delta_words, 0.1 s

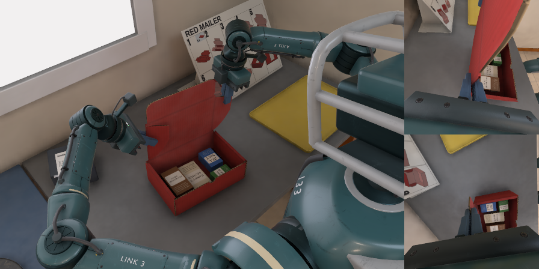R 64 644 821, -10 99 5, 56 10 -83, 2. L -143 676 683, 57 70 43, 53 9 -84, 5. Base. Camera 836, -1 69 72, 100 1 0

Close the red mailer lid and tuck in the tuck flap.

R right 1 near 1 cw 1 close 2 L right 0 tipaway 0 close 5 B500500500
